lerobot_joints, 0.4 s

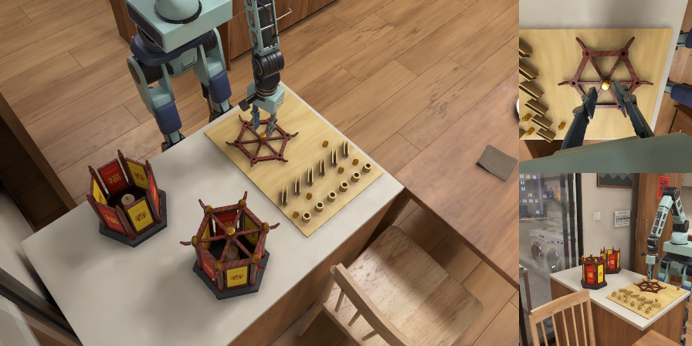R joints -5 41 -5 120 11 20 66, 442 6 84, 0 0 -100, -97 -26 0, 40. Torso joints 436. Base. Camera 1043 -599 1190, -37 37 -85, 66 75 4
{"j1.pos": -5.4, "j2.pos": 40.8, "j3.pos": -5.4, "j4.pos": 119.5, "j5.pos": 10.7, "j6.pos": 20.0, "j7.pos": 66.4, "grip.pos": 29, "t1.pos": 436.1, "forward.pos": 0.0, "left.pos": 0.0, "turn_left.pos": 0.0}

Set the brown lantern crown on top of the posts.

{"j1.pos": -4.7, "j2.pos": 45.2, "j3.pos": -4.4, "j4.pos": 118.5, "j5.pos": 11.5, "j6.pos": 16.5, "j7.pos": 65.8, "grip.pos": 29, "t1.pos": 436.2, "forward.pos": 0.0, "left.pos": -0.2, "turn_left.pos": 0.0}
